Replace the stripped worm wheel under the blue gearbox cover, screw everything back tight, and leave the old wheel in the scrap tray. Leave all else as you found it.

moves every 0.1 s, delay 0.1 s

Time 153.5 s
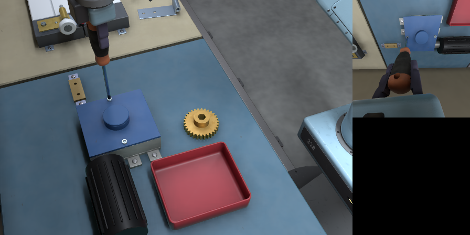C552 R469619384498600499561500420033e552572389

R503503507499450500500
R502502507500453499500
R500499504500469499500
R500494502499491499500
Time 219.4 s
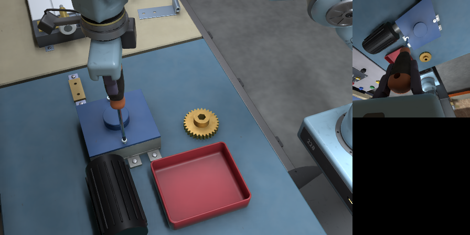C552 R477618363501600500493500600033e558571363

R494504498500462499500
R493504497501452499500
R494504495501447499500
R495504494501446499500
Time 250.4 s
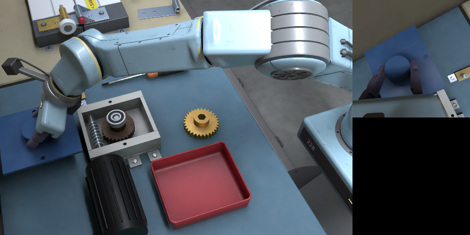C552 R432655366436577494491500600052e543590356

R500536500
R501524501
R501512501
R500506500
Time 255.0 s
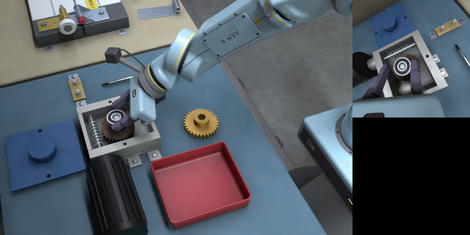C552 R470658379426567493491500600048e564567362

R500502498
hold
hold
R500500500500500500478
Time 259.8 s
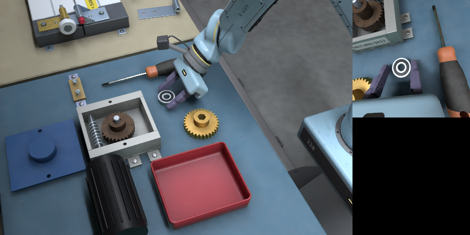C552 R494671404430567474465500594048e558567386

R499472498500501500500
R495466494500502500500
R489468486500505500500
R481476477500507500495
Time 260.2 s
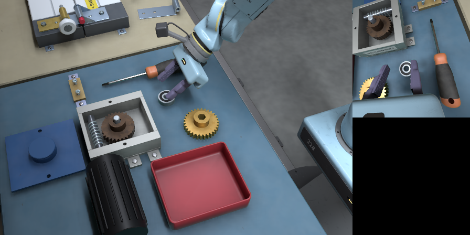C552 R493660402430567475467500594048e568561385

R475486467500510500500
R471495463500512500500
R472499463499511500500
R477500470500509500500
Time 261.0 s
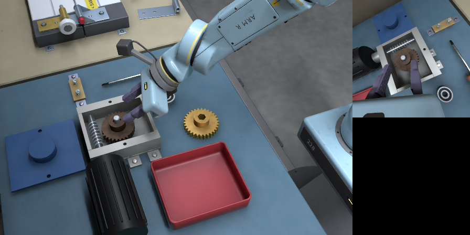C552 R476653379426567493491500600043e570562367

hold
hold
R497504500
R494508499
R490512499
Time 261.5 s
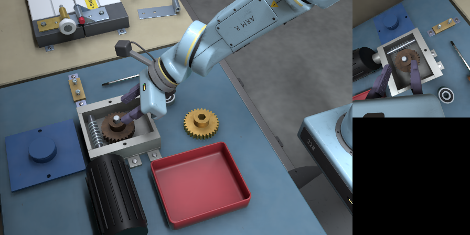C552 R475654379426567493491500600043e569562366

R490514499
R492516499
R494515499
R496512500
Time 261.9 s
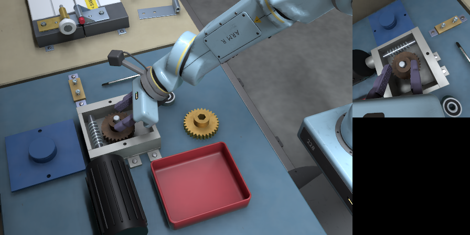C552 R471660379426567493491500600043e563567363

R497509500
R499504499
R500501498
hold
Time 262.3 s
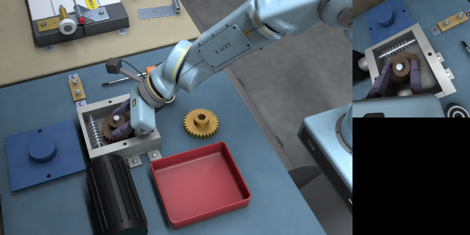C552 R470664378426567493491500600043e560570361

R500500500
R500500500500500500478
hold
hold
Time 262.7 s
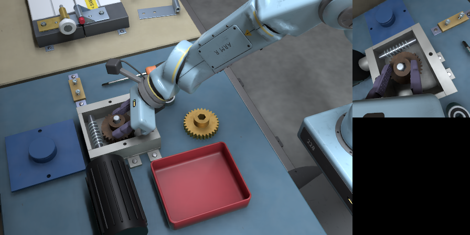C552 R470664378426567493491500600041e560570361

hold
hold
hold
hold
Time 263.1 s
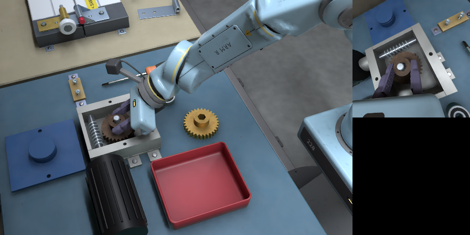C552 R470664378426567493491500600034e560570361

R501496500499500502500
R501492500499500504500
R502488500498500504500
R502484500498500504500
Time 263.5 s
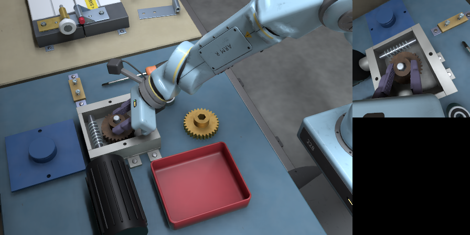C552 R470664378425566493491500600034e560570360

R502482500
R502483500
R503479501
R503479501
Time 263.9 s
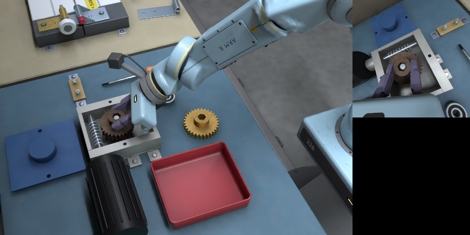C552 R470660378424564493491500600034e563568360

R503480501
R502485500
R502485500499500500500
R502484500499500499500
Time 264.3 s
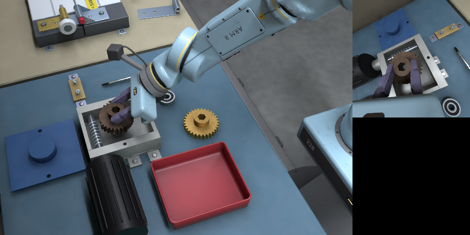C552 R471654378423564493491500600034e566565363

R500488500500500497500
R498490500501500497500
R498494500
hold
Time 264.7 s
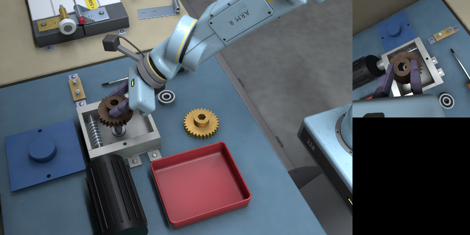C552 R470649378426567493491500600034e569561369

hold
hold
R507499495500499500500
R514499488500497500500
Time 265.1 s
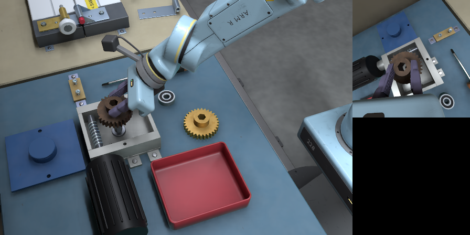C552 R470650378426567493491500600034e569562369

R526498478499494500500
R536499471499492500500
R544499464500490500500
R546499460500490500500
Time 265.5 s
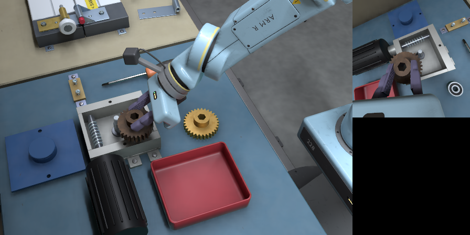C552 R483650368427567486481500598034e576558366

R548499459499490500500
R547501460499489500500
R540506467500491500500
R531512474500493500500
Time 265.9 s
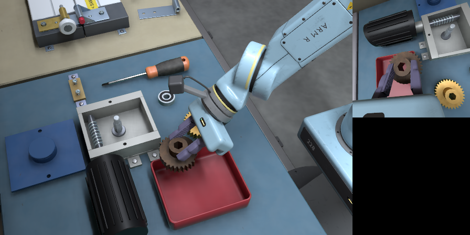C552 R504650351430567474466500594034e590553363

R519513484500496500500
R509511493
R503506498499499500500
hold
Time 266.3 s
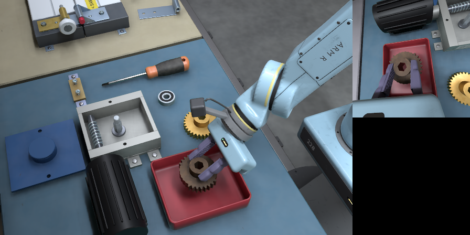C552 R511656345432567471461500592034e593554358

hold
hold
R500503500
R500509500
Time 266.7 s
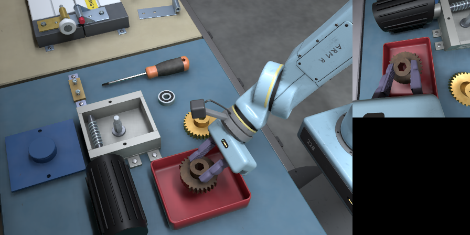C552 R511656345432567471461500592034e592554358

R500517499
R501521500
R501519500
R501514501
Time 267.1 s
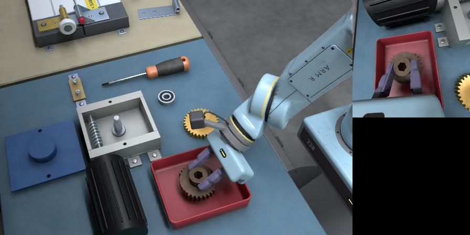C552 R511664345432567471461500592034e587558351

R501508500
R500504500
hold
hold
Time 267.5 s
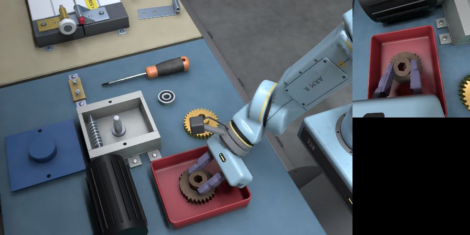C552 R511667345432567471461500592034e583561348

R500501500
R500501499500500500510
hold
hold
hold
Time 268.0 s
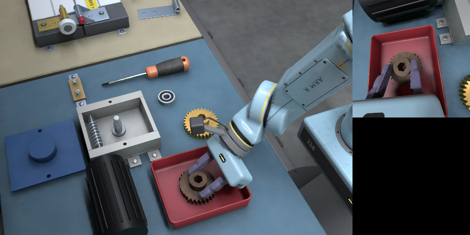C552 R511667345431567471461500592044e583562347

R500500500
R500499501
R500497502
R500492502
R500487503
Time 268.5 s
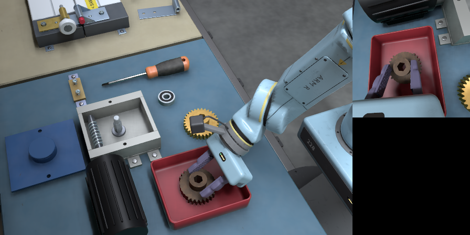C552 R511666346432567471461500592044e584561348

R501481510500499500500
R503478520
R507483534500498500500
R509489546500496500500
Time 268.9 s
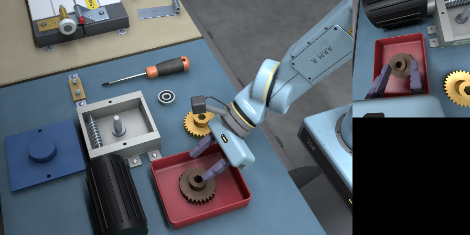C552 R512658352432567470459500591044e589556357

R509495553500495500500
R510500555501495500500
R509504549501496499500
R508506540500497499500
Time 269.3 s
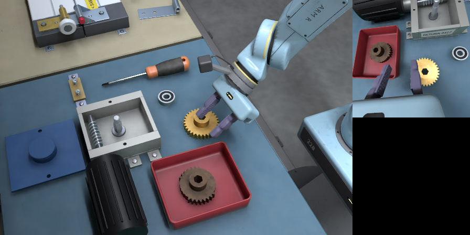C552 R515656375434567465453500588044e588552372

R505507527
R502507515500499500500
R501504506
hold
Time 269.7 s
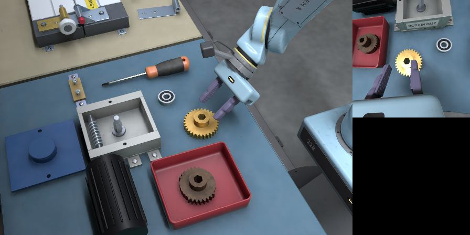C552 R517659385435567463451500587044e582554377

hold
hold
R495505499
R492510498
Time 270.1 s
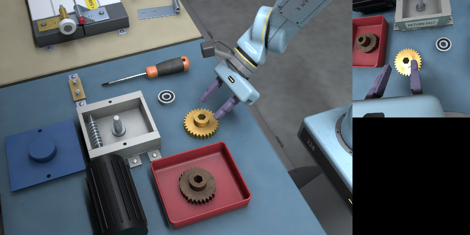C552 R517659385435567463451500587044e581554377

R491515498
R493516498
R495515498
R497512498
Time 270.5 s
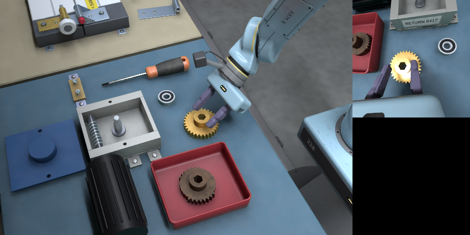C552 R513666384436567463451500587044e573559374

hold
R500502498500500500477
hold
hold
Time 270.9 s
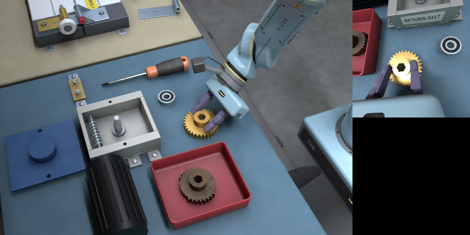C552 R513668383435567464451500587038e569561373

hold
hold
hold
R500499500
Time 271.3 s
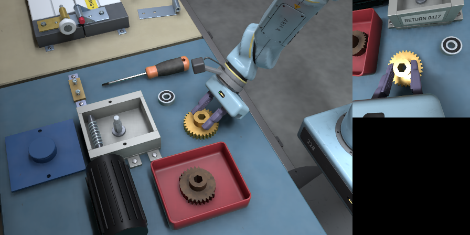C552 R513668383435567463451500587034e569561373

R500495500
R500487500
R499473500500501500500
R496461501499502500500
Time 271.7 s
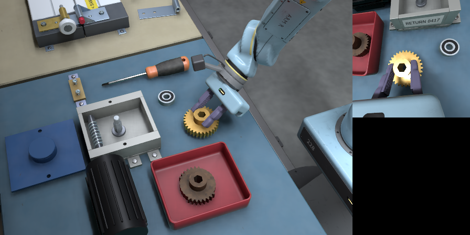C552 R513665383436567464451500587034e571559373

R486460499499506501500
R472467498500511501500
R456480495500516500500
R446491495499520500500
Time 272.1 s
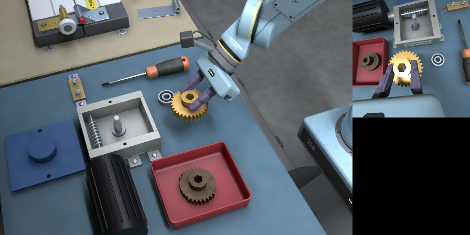C552 R504650383431567472462499592034e586552375

R441498493499522500500
R443499493500521500500
R451501494500518501500
R462503496499514501500
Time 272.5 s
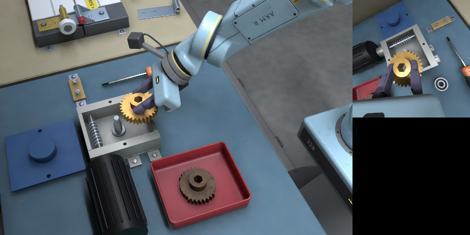C552 R479649379426567495493499600034e576559363

R478503497499508500500
R491503499500504500500
R497501500
hold
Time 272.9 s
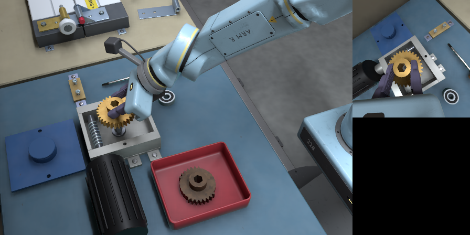C552 R471651378426567503504500600034e569564358

hold
hold
R501501500
R501503500
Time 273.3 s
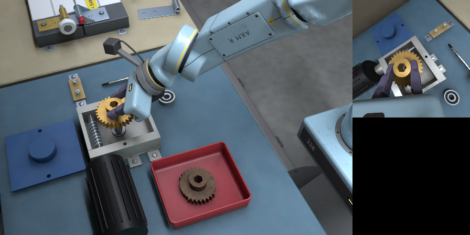C552 R470651378426567503504500600034e569565358

R501507499
R501510500
R501511500
R500511500
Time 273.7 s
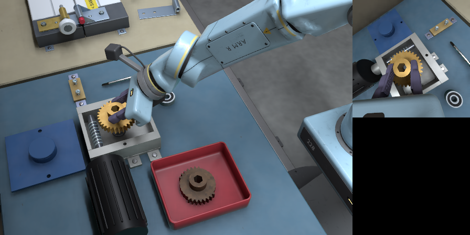C552 R471655378426567503504500600034e567567355

R500512500
R501516500
R501517500
R501517500
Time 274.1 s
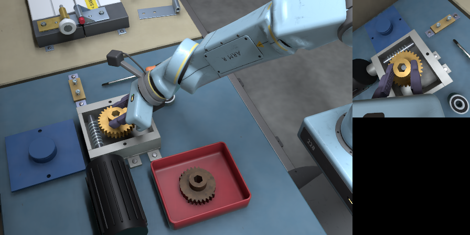C552 R470659378425566503504500600034e564570351

R501518500
R501518500501500497500
R501517500
R501516500502499497500
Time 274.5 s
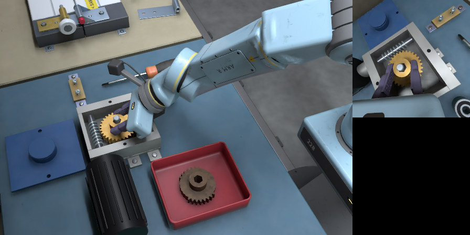C552 R470664378426567503504500600034e561575348

R501517500
hold
R501517500502500496500
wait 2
R501509500501500498500
R501504500500500499510
